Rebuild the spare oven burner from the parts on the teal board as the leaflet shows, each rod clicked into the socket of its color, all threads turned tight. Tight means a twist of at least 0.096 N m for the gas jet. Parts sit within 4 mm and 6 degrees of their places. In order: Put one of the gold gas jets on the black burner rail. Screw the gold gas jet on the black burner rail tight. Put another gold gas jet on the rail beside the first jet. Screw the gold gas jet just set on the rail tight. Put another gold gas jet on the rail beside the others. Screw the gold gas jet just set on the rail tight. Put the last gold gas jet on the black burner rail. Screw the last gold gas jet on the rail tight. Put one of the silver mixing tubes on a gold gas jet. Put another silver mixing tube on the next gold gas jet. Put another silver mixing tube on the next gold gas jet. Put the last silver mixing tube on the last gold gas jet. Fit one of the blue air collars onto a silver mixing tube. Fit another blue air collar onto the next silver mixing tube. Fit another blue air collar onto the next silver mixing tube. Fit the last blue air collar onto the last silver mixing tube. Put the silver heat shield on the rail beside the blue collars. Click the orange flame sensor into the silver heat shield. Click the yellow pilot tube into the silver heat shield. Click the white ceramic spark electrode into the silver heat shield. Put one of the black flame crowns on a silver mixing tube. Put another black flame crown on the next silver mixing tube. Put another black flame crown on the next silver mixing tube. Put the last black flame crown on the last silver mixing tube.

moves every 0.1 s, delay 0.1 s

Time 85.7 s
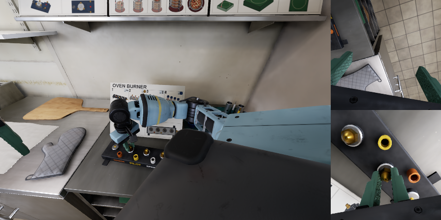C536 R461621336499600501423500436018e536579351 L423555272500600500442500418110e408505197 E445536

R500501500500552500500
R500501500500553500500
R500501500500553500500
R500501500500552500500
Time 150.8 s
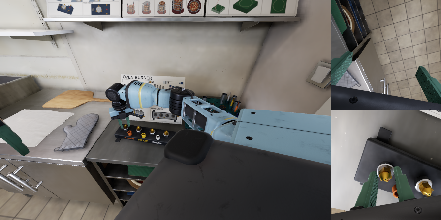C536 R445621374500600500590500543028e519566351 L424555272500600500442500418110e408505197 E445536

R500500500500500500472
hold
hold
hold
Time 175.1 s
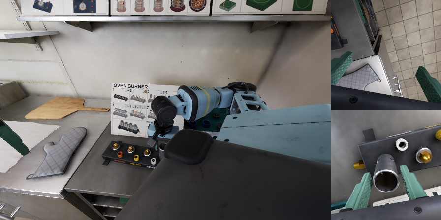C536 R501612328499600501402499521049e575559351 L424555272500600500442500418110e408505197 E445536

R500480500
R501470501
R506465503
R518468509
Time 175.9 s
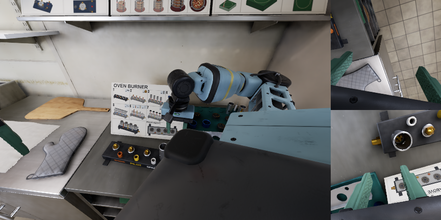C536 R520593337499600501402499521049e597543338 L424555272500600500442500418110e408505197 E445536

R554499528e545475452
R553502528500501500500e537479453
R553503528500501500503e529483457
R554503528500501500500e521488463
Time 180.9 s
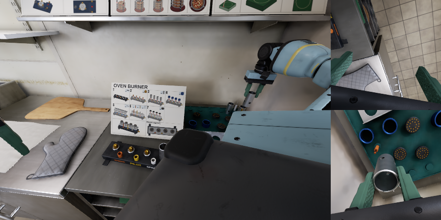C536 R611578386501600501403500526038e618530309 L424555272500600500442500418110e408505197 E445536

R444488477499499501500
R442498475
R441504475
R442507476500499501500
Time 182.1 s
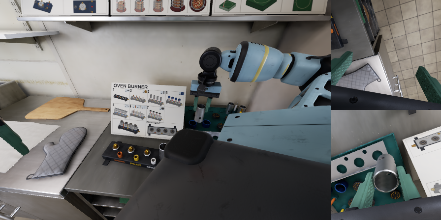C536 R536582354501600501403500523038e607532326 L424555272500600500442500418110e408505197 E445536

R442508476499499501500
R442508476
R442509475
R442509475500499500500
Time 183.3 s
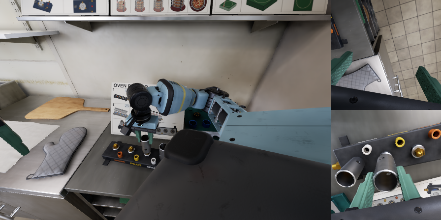C536 R481605332499600500402499521038e553568354 L424555272500600500442500418110e408505197 E445536

R501508500
hold
hold
hold
R500500500
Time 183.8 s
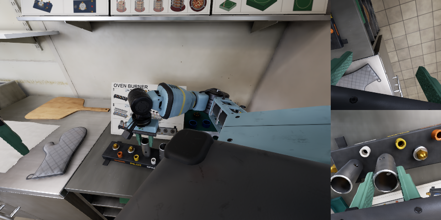C536 R482608332499600500402499521038e554569354 L424555272500600500442500418110e408505197 E445536

R500501500
R500502500
R500504500
R500505500
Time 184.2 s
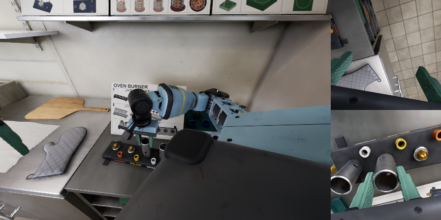C536 R482609332499600500402499521038e554569354 L424555272500600500442500418110e408505197 E445536

R500505500
R500505500
R500505500
R500505500
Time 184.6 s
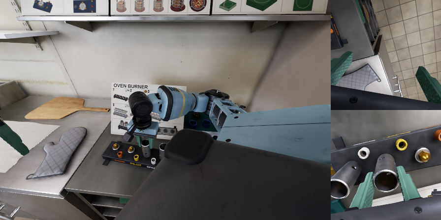C536 R482611332499600500402499521038e555570354 L424555272500600500442500418110e408505197 E445536

R500504500
hold
hold
hold
R500500500
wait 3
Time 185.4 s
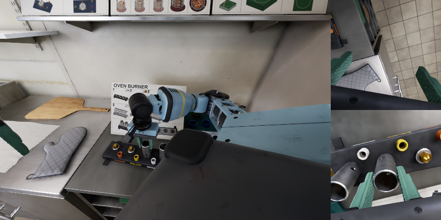C536 R482612332499600500402499521038e555571354 L424555272500600500442500418110e408505197 E445536

R500499500
hold
hold
hold
R500500500500500500511
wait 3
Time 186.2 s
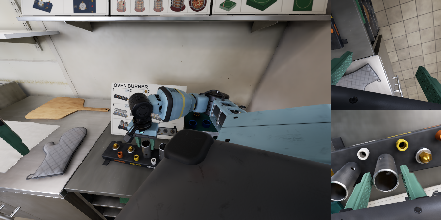C536 R482612332499600500402499521049e555571354 L424555272500600500442500418110e408505197 E445536

R500498500
R500489500
R500478500
R503468501
R508463504e502480503
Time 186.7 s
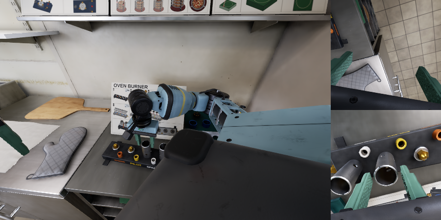C536 R482605332499600500402499521049e554568354 L424555272500600500442500418110e408505197 E445536

R522465512e521473501
R537472520501501499500e542473497
R549483526502501499500
R555490530
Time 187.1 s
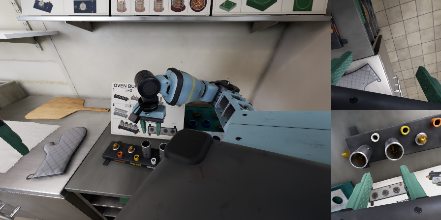C536 R494592338500600502402499521049e570556353 L424555272500600500442500418110e408505197 E445536

R556496531501500500500
R557500531502501500500
R557501531502501499500
R557502531502501499500e545474461
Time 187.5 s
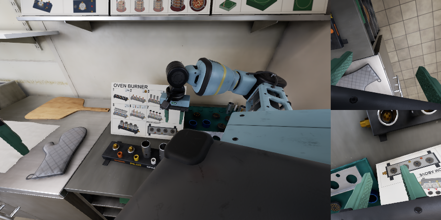C536 R519591351500600504402499522049e597543338 L424554272500600501442500418110e408505197 E445536

R557503531502501499500
R557502531503501499503
R557503531
R557502531502501499500e519491471
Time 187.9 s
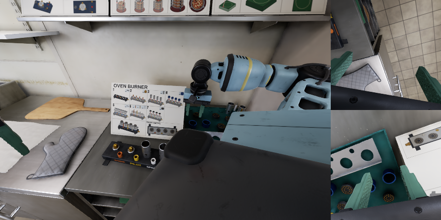C536 R543592365501600507403500523052e611535322 L423555272500600500442500418110e408505197 E445536

R557502531503501499500e515495475
R557503531503500499500e512497480
R557502531503500499500e509498485
R558502531503501499500e506500490
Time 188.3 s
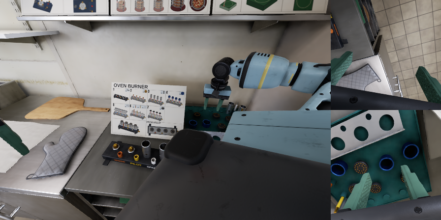C536 R569593378502600510403499524052e616533313 L424554272500600501442500418110e408504197 E445536

R557503531e503503495
R557503531502501499500
R556503532503501499500
R556504532
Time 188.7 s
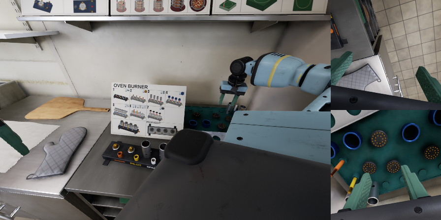C536 R594594392502599513403499525052e617534312 L424555272500600501442500418110e408505197 E445536

R555507531502501499500
R554511530502501499500
R548515528502500499500
R541519524502500499500
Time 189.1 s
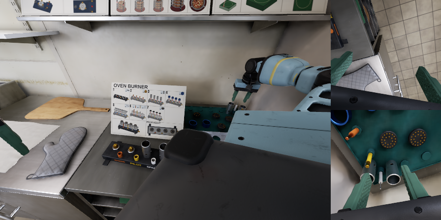C536 R618598405503599515404498526052e612540321 L424554272500600501442500418110e408505197 E445536

R530522518
R519523513
R509521508
R503516504
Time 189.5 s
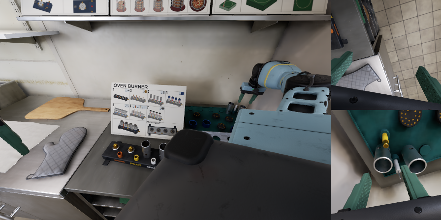C536 R631608412503599516404498526052e606546330 L424555272500600501442500418110e408505197 E445536

R501508501
hold
R499500500
hold
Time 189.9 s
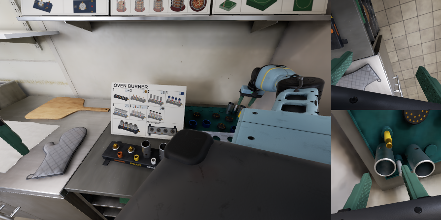C536 R631611412503599516404498526052e606547330 L424554272500600501442500418110e408505197 E445536

R500501500
R499504499
R499508499
R499512499
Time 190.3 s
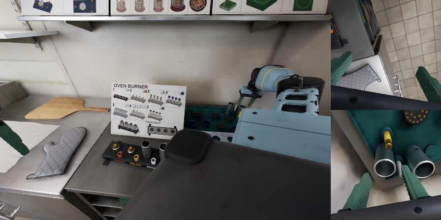C536 R631612412503599516404499526052e606547330 L424555272500600500442500418110e408505197 E445536

R499515500
R499514500
R500512500
R500508500
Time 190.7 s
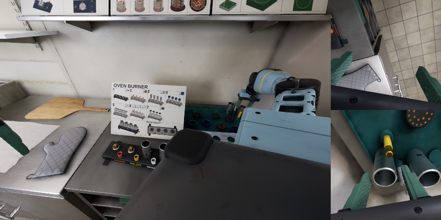C536 R631618412503599516404499527052e605549331 L424555272500600500442500418110e408505197 E445536

R500504501
hold
hold
R500500499500500499460
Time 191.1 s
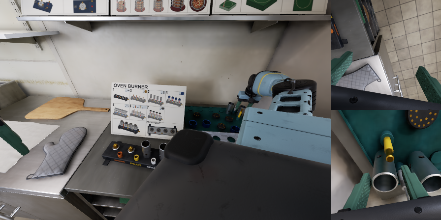C536 R630620412503599516404499527052e605550331 L424555272500600500442500418110e408505197 E445536

R500500499500500499460
R501500500500500500460
R500500500500500501490
R500500500500500500490
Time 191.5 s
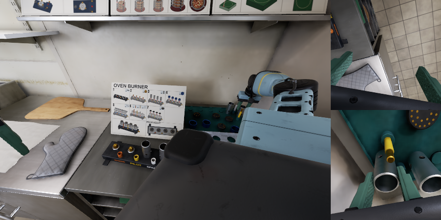C536 R631620412503599516404499526038e605550331 L424555272500600501442500418110e408505197 E445536

R500500500500500500490
hold
hold
hold
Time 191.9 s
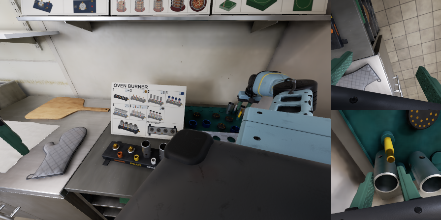C536 R631620412503599516404499527038e605550331 L424555272500600500442500418110e408505197 E445536

hold
R500489500
R499476500
R499463500
R496453499
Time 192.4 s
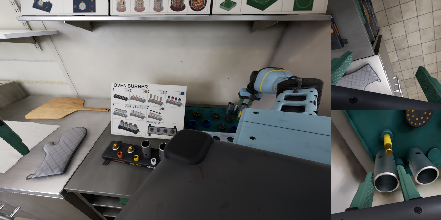C536 R630610412503599516404499526038e606546330 L424554272500600500442500418110e408505197 E445536

R490447495
R482446492
R472451487
R463460482
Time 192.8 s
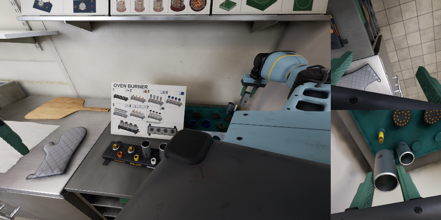C536 R623588408504599516404500527038e611537323 L424554272500600500442500418110e408505197 E445536

R454473477e514488475
R448485473500499501500
R445495470
R445501469
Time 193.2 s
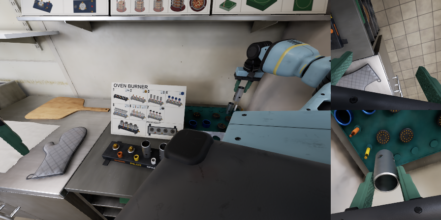C536 R602579397505598517403500526038e616532313 L424555272500600500442500418110e408505197 E445536

R444504469
R445505469499499501500
R445505468
R444504468500499501500e499501503
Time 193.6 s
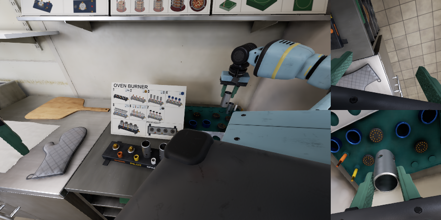C536 R578581383505598517403500525038e617529309 L424554272500600500442500418110e408505197 E445536

R444505468e496503509
R444505468499499501500e493503515
R444505468e489504521
R443504469499499501500e485507527
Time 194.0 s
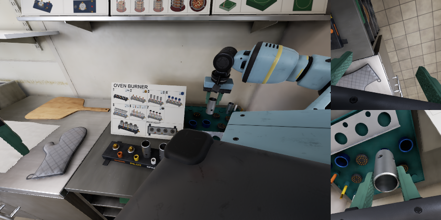C536 R554582370505598518403500524038e614531315 L424555272500600500442500418110e408505197 E445536

R443505469e480511533
R444504470e474516539
R443504471499499501500
R443504473
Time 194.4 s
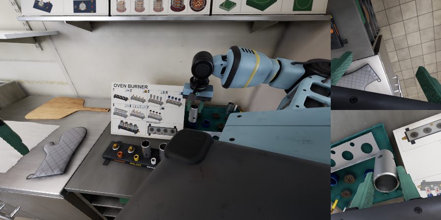C536 R530584357504598518403500523038e603537332 L424555272500600501442500418110e408505197 E445536

R442505474
R441504475500499500500
R441504477500499500500e426545537
R441503479e426527526
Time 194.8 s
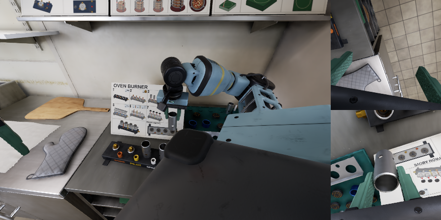C536 R505586346503598518402499522038e575556351 L424555272500600500442500418110e408505197 E445536

R440503480e431507518
R439504482e436493511
R441510485500499500500e442487505
R444516488e450484501
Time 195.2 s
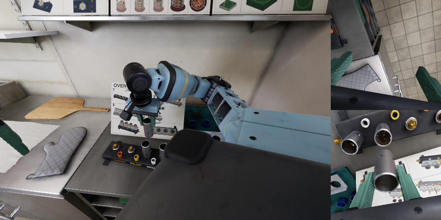C536 R478588339504598518402500522038e545555357 L424554272500600500442500418110e408505197 E445536

R454524492e461490498
R465531495e472503497
R480532497
R492531499
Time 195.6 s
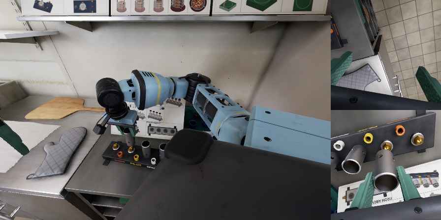C536 R463600336504598518402500522038e531555355 L424555272500600500442500418110e408505197 E445536

R498524500
R500517500
R501509500
hold
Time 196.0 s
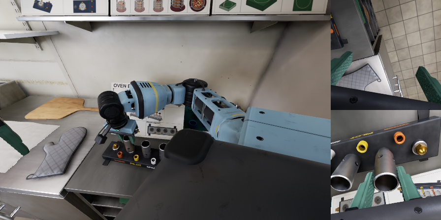C536 R462608336503598517402500521038e531559355 L424555272500600500442500418110e408505197 E445536

hold
R500499500
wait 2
R500501500
R500503500
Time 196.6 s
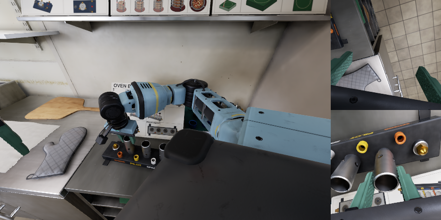C536 R462608336503598517402499521038e532559355 L424555272500600500442500418110e408505197 E445536

R500504500
R500505500
R500505500
R500505500
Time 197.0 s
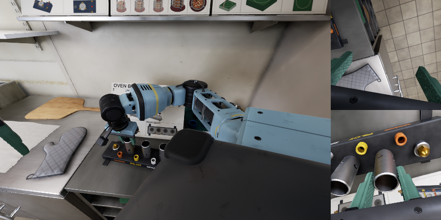C536 R462610336503598517402500521038e532560355 L424555272500600500442500418110e408505197 E445536

R500505500
R500505500
hold
R500501499
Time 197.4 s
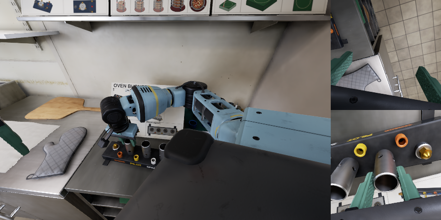C536 R462612336503598517402499521038e532561355 L424555272500600501442500418110e408505197 E445536

hold
R500501500500499500500
hold
hold
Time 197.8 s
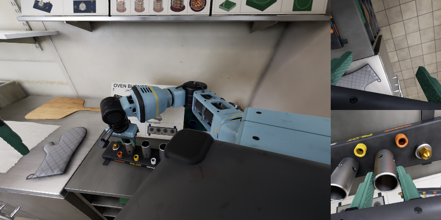C536 R462612336503598518402499521038e532561355 L424555272500600500442500418110e408505197 E445536

R500499500
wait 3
R500500500500500500511
hold
hold
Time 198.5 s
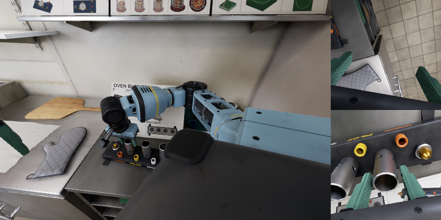C536 R462612336503598518402499521049e532561355 L424555272500600501442500418110e408505197 E445536

R500493500
R500482500
R502470500
R505463500
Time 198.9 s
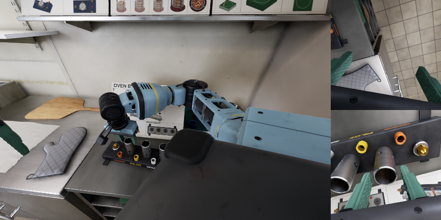C536 R462605336503598518402499521049e532558355 L424555272500600500442500418110e408505197 E445536

R517464503499496500500
R532471507498489500500
R546479512497483500500
R555486516496480500500
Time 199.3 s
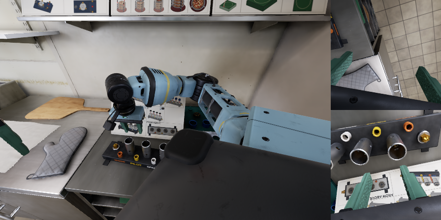C536 R475592339500599516400499506049e546553357 L424555272500600501442500418110e408505197 E445536

R558493518495478500500
R559498520495476499500
R557501523495474498500
R557502525495473498500
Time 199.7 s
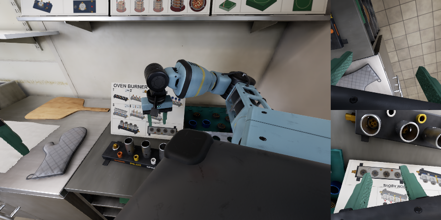C536 R501590348497600508405500470049e577551350 L424555272500600501442500418110e408505197 E445536

R557503527495472497500
R556503528495471497503
R555502530496470496500e535497475
R555502532496469495500
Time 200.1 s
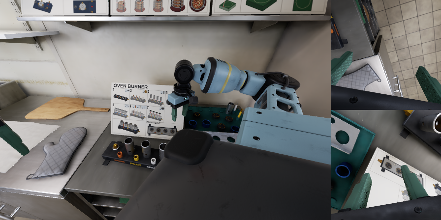C536 R525592360500600500426500432052e598548338 L424555272500600501442500418110e408505197 E445536

R554503534497469495500
R554504534497469494500
R554503535498469494500
R553502537499469494500
